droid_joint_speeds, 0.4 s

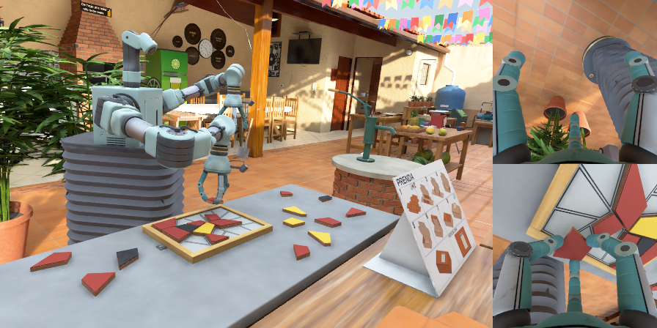R joints 78 44 -81 124 -143 131 -26, 393 -218 66, -5 -14 -99, -54 -83 14, 39, tips 0 -27 146, 24 13 147, -24 13 147. L joints 117 58 -93 119 -111 124 -56, 390 281 253, 0 -1 -100, 26 -97 1, 142, tips 0 82 147, 71 -41 147, -71 -41 147. Torso joints 307. Base. Camera 556 -1317 454, -5 97 -23, 100 7 6

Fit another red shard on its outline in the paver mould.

[0.03, 0.10, -0.10, 0.07, 0.05, -0.07, 0.62, 0.83, 0.000, 0.000, 0.000, 0.000, 0.000, 0.000, 0.000, 0.000, 0.000, 0.00, 0.00, 0.00, -0.01, 0.00, 0.00, 0.00, 0.00, 0.000, 0.000, 0.000, 0.000, 0.000, 0.000, 0.000, 0.000, 0.000, -0.002, 0.000, 0.000, 0.000]
